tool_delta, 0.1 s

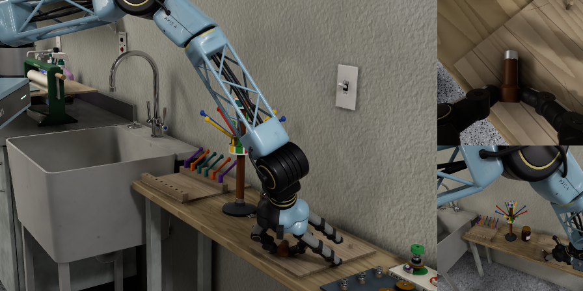R 159 578 1273, 10 86 50, 98 0 -20, 24, tips 0 -25 175, 30 124 158, 0 22 177, -30 124 158. Camera 612, 0 25 97, 100 -1 0

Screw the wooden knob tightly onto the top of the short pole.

R501500498501500499484t500517493i500492506m500473488r500494505
